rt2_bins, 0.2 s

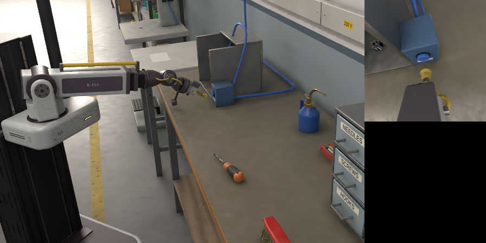R 465 515 46, 58 58 -58, 71 -71 0, 40. Camera 1470 -1043 795, -54 73 -42, 83 56 -9

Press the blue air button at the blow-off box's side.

0 130 127 128 128 128 128 0
